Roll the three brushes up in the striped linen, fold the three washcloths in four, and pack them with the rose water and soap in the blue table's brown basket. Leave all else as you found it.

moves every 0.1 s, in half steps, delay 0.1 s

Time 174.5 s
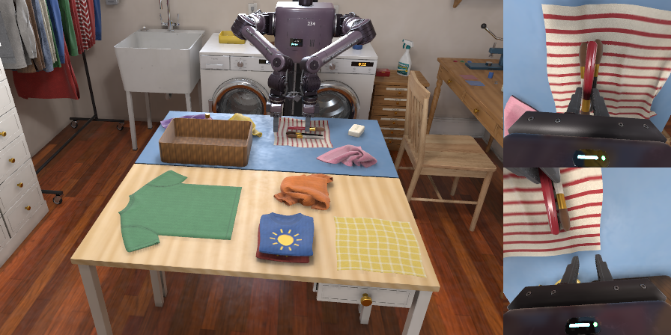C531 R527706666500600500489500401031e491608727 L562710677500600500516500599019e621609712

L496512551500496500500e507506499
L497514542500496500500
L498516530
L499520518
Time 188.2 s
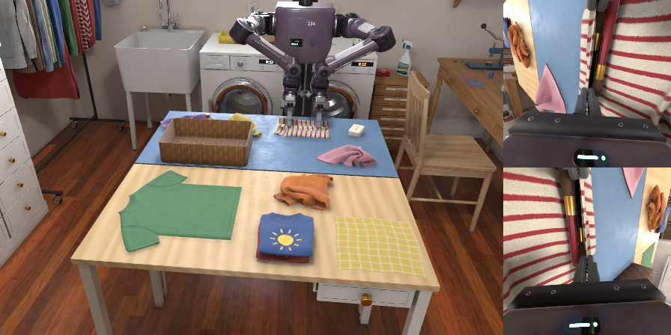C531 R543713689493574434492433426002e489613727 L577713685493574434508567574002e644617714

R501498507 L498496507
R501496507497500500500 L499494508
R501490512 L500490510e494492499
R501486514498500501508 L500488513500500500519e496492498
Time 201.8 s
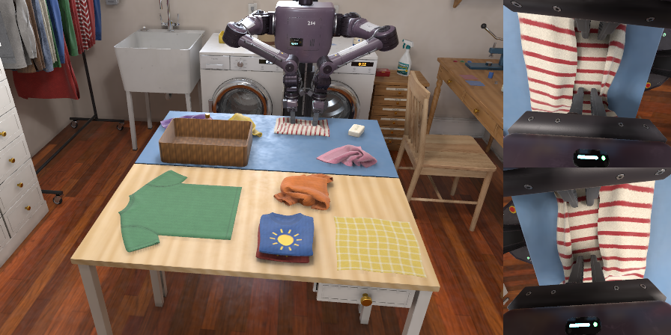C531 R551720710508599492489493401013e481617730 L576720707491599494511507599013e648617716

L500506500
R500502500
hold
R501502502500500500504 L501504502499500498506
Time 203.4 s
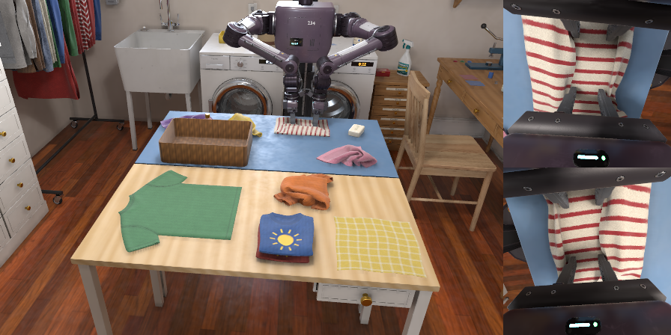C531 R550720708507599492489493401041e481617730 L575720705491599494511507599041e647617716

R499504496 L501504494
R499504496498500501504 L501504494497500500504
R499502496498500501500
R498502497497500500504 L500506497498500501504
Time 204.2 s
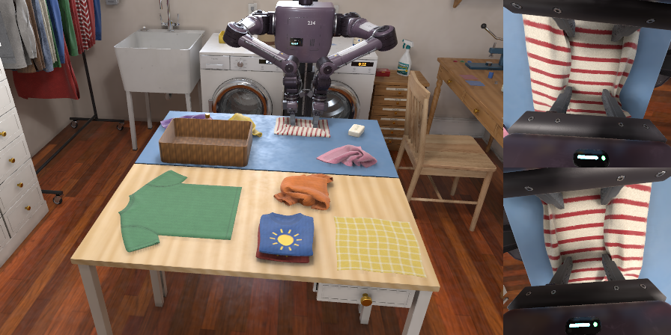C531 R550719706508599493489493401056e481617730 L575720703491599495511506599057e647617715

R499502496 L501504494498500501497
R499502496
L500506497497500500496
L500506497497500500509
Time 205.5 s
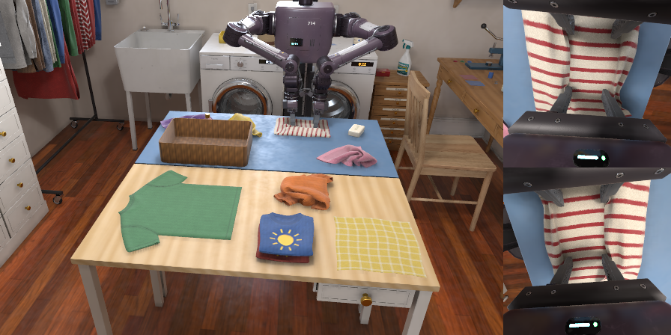C531 R550718706507600493490494401051e481616730 L576718703492600495511506599056e647617715

R496470521506500505495 L503468518505500494500
R496470524508500504500 L505472519508500494495
R496482531506500505496 L506482528505500494500
R497494538502500506500 L506492534501500494495
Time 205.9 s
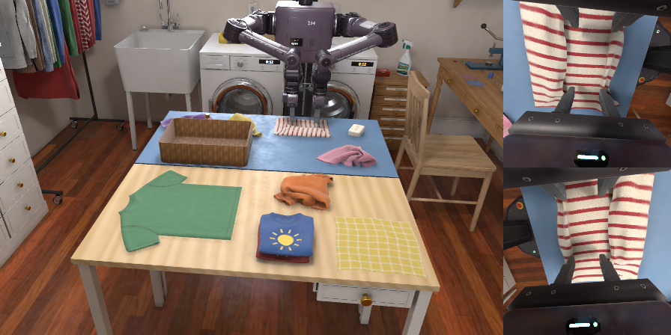C531 R549711710504600498490499401042e481613730 L577712707496600499510501599046e647613716

R497498542501500504500 L507498538499500496500
R497500542501500504500 L508500537
R497502532 L505502529500500497500
R502504522 L502504519
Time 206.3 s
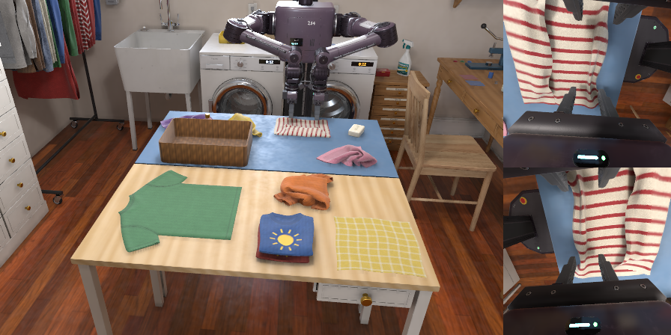C531 R548711719500600499490499400042e482613730 L579712715499600499510501599041e647613716

R501514512 L500514510
R501522507 L501522504
R499516506 L500516503
R500504503
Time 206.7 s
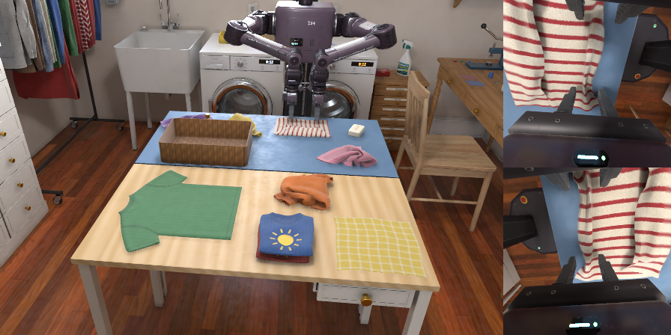C531 R549715721500600499490499401042e482615729 L579715716500600499510501599041e646615715

hold
hold
R498504501 L500502503
R499510498 L500508503
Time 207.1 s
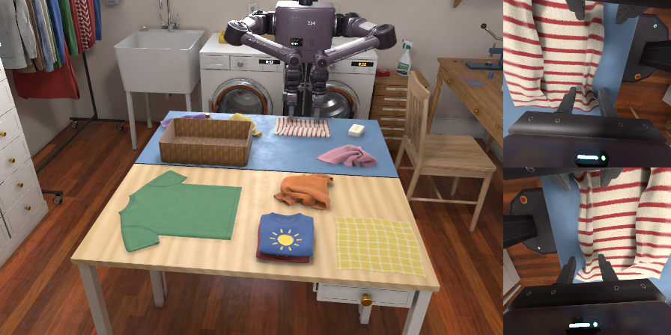C531 R549715721500600499490499400042e482616729 L579715716500600499510501599041e645615715

R499514498e506502498 L500514503e496502498
R500516500 L500516503
R500514500500502500500 L498512501
R498510501 L498508501
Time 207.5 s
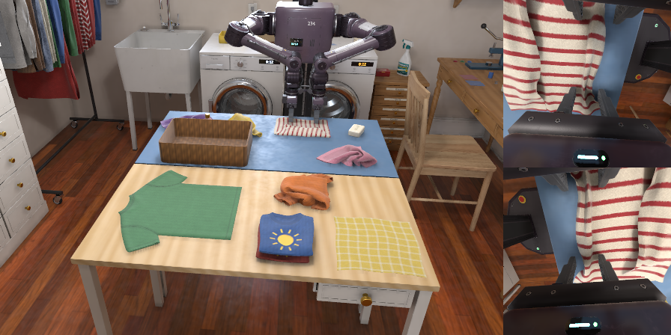C531 R548718721500600499490499401042e483616729 L579718716500600499510501599041e645616715

L500504503
hold
R501500502 L501500502
hold
hold
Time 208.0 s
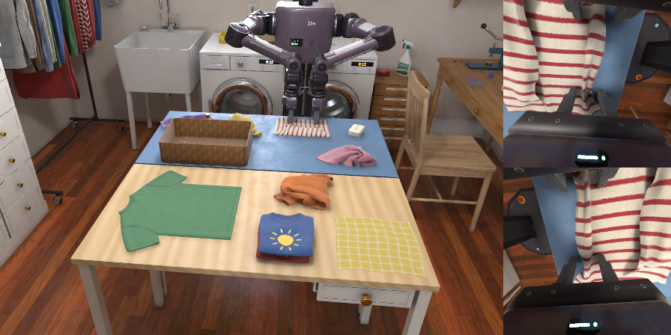C531 R548719720500600500489500401042e483617729 L579719716500600499511501599041e644617715

hold
hold
L500498500
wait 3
R498498501500500500495 L500500503502500499495
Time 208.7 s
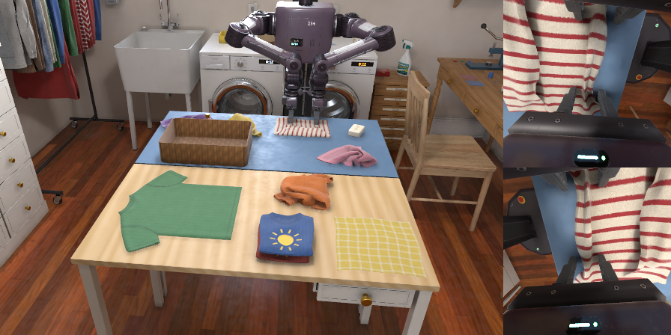C531 R548719720500600500489500401042e483617729 L579719716500600499510501599041e644617715

hold
hold
L501498502498500501496
R500500503500500500496
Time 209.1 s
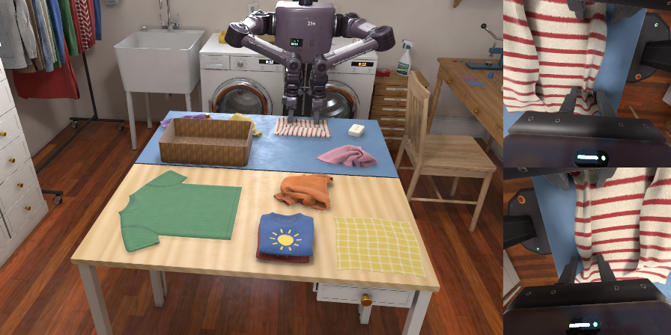C531 R548719720500600500489500401037e483617729 L579719716501600500510500599036e644617714

L501498502500500500500
hold
R501498502500500500495 L498498501500500500495
hold
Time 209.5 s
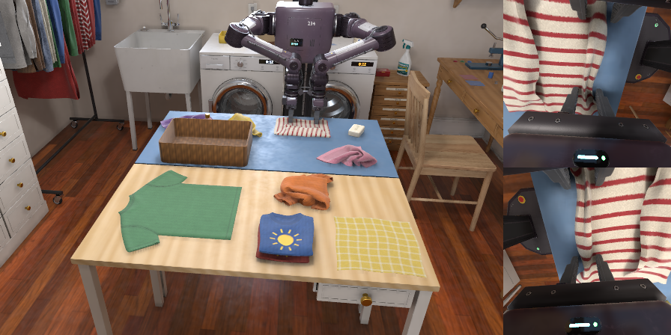C531 R548720720500600500489500401028e483617729 L579719716500600499511500599027e645617715

R500498503500500500496 L500500503500500500497
hold
R498500501500500500495 L500500503500500500495
hold
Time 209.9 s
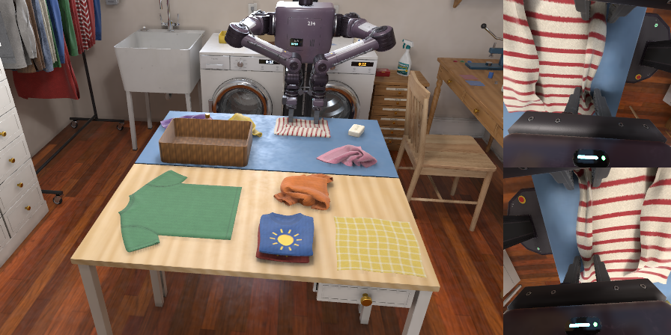C531 R548719721500600500489500401019e483617729 L579719716500600500511500599019e644617715

R501498502500500500496 L501498502500500500496
R501498502
hold
hold
R500500503500500500495 L498498501500500500495
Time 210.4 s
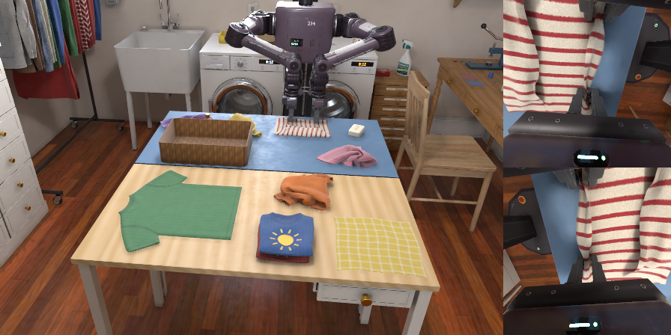C531 R548719720500600500489500401015e483617729 L579719716500600500511500599015e645617715

hold
R500498503500500500497 L500500503500500500497
L500500503
R498498501498500501504 L500498503500500500504
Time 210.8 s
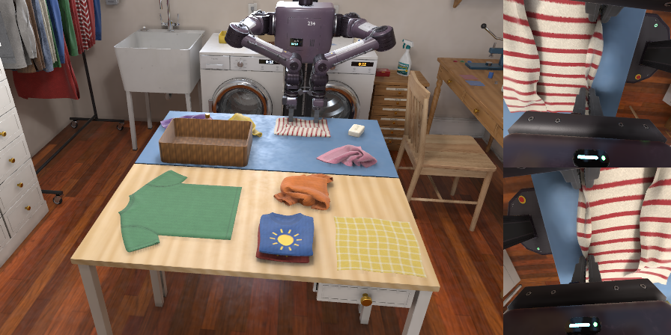C531 R548719721500600500489500401005e483617729 L579719716500600500511500599005e645617715

hold
R500500503500500500497 L501500502500500500497
L501500502
R501498502500500500497 L500498503500500500497
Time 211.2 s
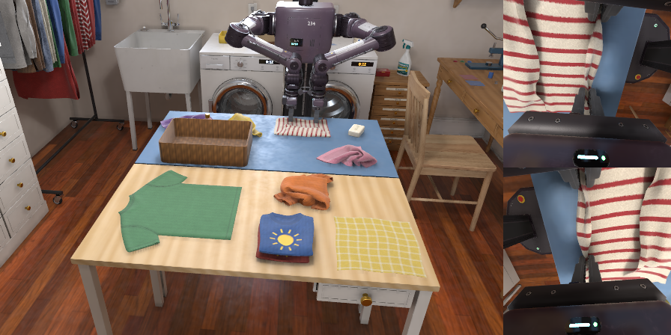C531 R548719721499600500489500401008e483617729 L579719716500600500511500599009e645617715

L498498501
L498500501500500500497
R498500501500500500497 L500500503
hold
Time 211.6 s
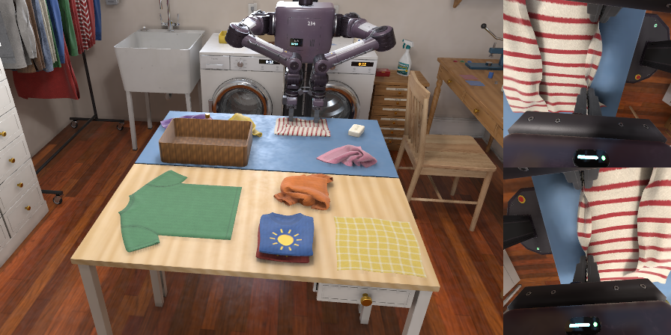C531 R548719720499600500489500401002e484617729 L579719716500600500511500599002e645617715

L501498502500500500505
R500498503499500498505
hold
R501498502500500500500
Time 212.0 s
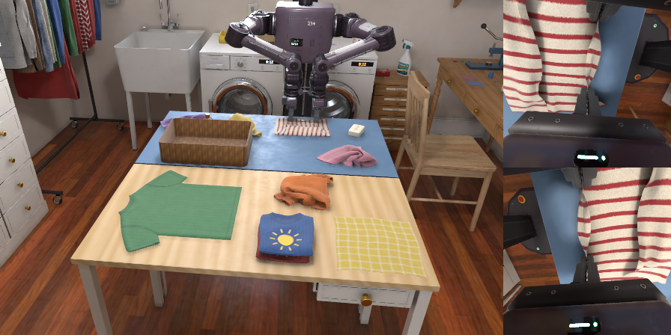C531 R548719720500600500489500401002e483617729 L579719716500600500510500599002e645617715

hold
hold
hold
hold
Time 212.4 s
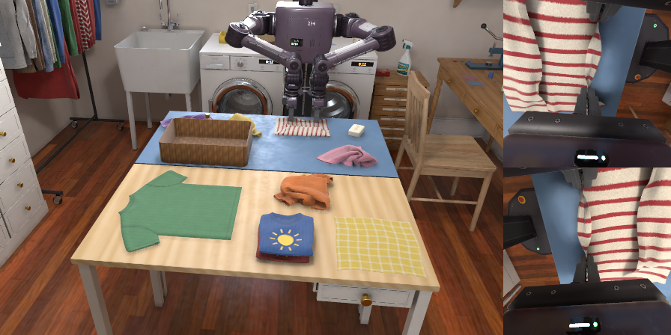C531 R548719720500600500489500401002e483617729 L579719716500600500510500599002e645617715

hold
R498488497 L498490497497500500500
R497478492 L497478492
R499476488 L497474490500500500500
R499476486500498497500 L497476487
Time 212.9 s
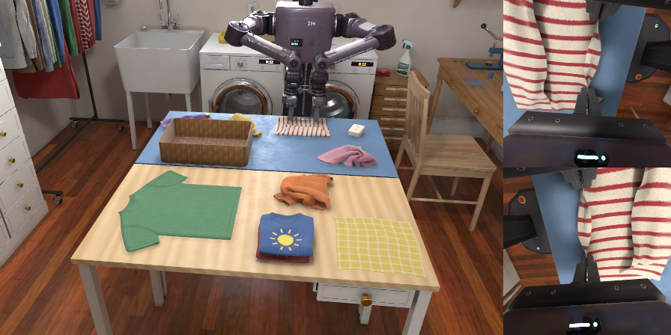C531 R548716719500600500489500401002e483616729 L578716715500600499511501599002e645616715

R499476483 L499476486500500503500
R498476481499500496500 L498478484501500504500
R498478481 L498478484501500504500
R497480480499500496500 L498480481500500503500
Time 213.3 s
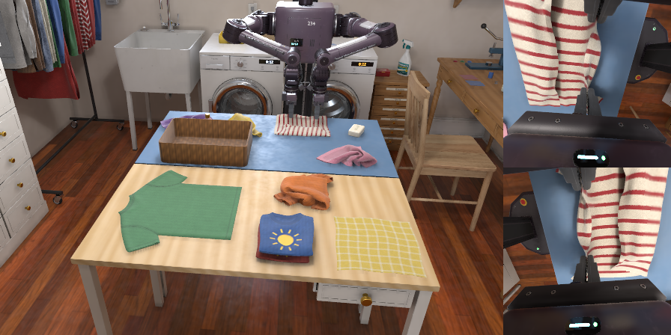C531 R548712715502600500490500401002e481613730 L578712711498600500510500599002e647614716

R497482480 L498482478500500503500
R497482477 L498482478500500503500
R498482474499500498500 L497484477500500503500
R498484474499500496500 L497486477500500503500e498486501
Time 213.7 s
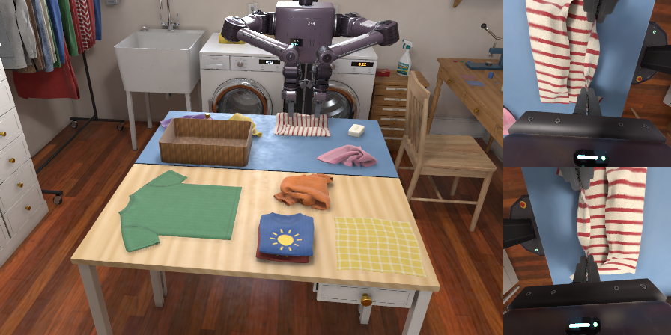C531 R547708710504600500490500401002e479612731 L578708707496600500510501599002e648612716

R495486471e498490501 L498486474500500503500e498490501
R497488470500500497500e503490500 L496488472500500503500e499498498
R498492468500500497500e504496499 L498494474502500503500e495502496
R497496470500500497500e504500499 L498498474502500503500e495502496
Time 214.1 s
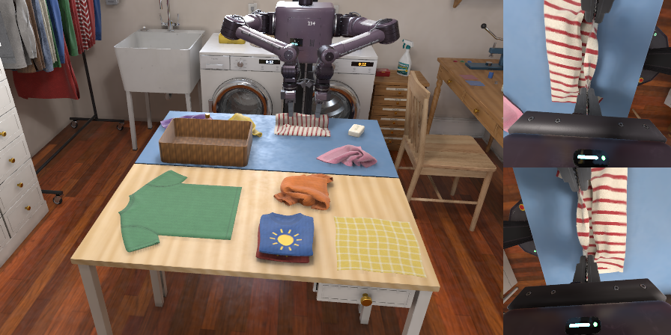C531 R546705703507600500490500401002e479609731 L577705700493600500510500599002e648610717

R497496470502500496500 L496498472502500503500e493500498
R497496470505500496500 L496496472504500502500
R497496470506500498500 L496496472507500502500
R497498470506500498500 L496498472507500502500
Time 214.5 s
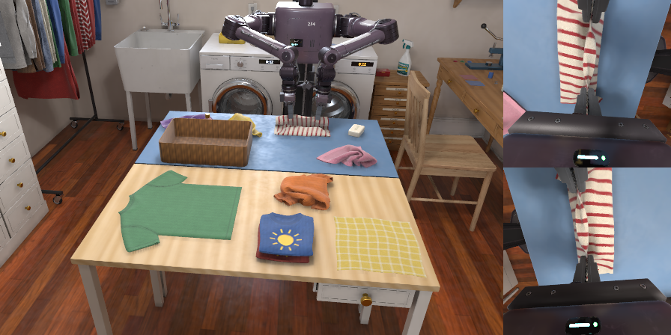C531 R546704695509600502490503401002e480610731 L576705693491600504510497599002e647610716

R496500472508500497500 L496500472507500502500
R496500472508500497500 L498500474507500502500
R498502471506500498500 L498502474507500499500
R498504471506502498500 L498504474507500499500
